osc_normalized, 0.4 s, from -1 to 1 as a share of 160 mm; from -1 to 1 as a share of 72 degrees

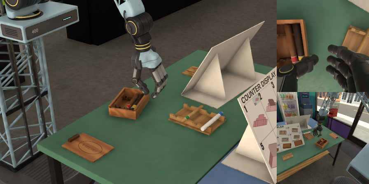R 744 10 106, 14 4 -99, 97 18 15, 20, tips 0 -23 176, 30 20 178, 0 21 178, -30 20 178. Base. Camera 1597 -1249 893, -52 72 -46, 82 57 -4

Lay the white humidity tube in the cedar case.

[0.665, 0.092, 0.050, -0.010, 0.049, -0.078, 0.74, 0.000, 0.000, 0.000, 0.000, 0.000, 0.000, 0.000, 0.000, 0.000, 0.000, 0.000, 0.000, 0.000, 0.000, 0.000]
